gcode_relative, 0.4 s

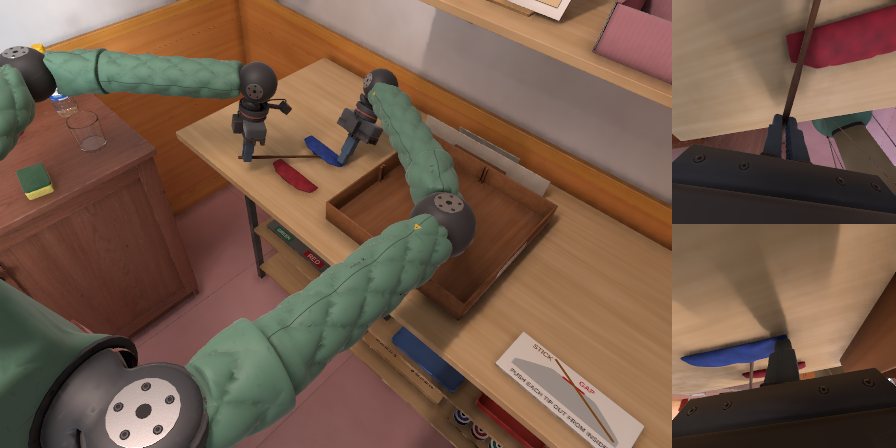R 888 -131 19, -53 22 -82, -38 -93 0, 0. L 750 77 57, -15 17 -97, -74 -67 0, 7. Base. Camera 14 -484 855, 60 25 -76, 42 -91 3

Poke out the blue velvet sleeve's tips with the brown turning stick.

T1 G91 G1 X17.9 Y35.3 Z17.5 A0.0 B0.0 C0.0 S0.5
T2 G91 G1 X0.2 Y-0.4 Z-0.1 A0.0 B0.0 C0.0 S0.0
